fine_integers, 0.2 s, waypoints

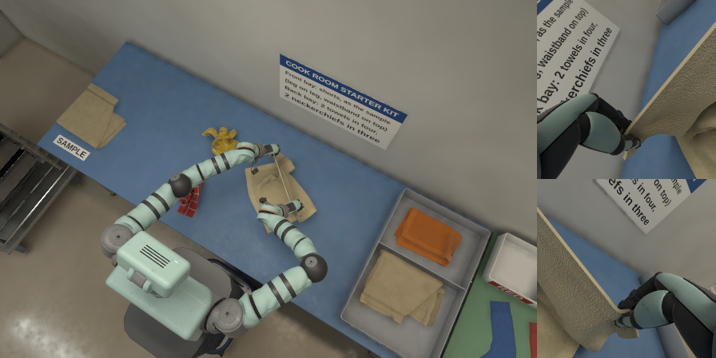R 540 -199 146, 16 -11 -98, 82 -53 20, 0, tips 9 34 105, 18 39 104, 4 44 106. L 709 8 147, 26 2 -97, -77 60 -19, 0, tips 12 -32 105, 18 -43 106, 4 -41 105. Base. Camera 128 -360 1707, 28 20 -94, 52 -85 -2
54028,-19879,14630,26049,14165,1371,0,911,3435,10526,1828,3902,10436,406,4413,10613,70864,811,14685,-12939,25880,-1379,0,1207,-3195,10507,1844,-4300,10576,351,-4115,10529,0,0,0

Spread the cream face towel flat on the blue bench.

52819,-19035,13039,26456,14388,1054,0,1783,7326,8220,1415,1727,9051,411,2898,9756,69722,2018,13045,-13075,26049,-713,0,1835,-6966,8344,1436,-1740,9062,405,-2936,9803,0,4,0
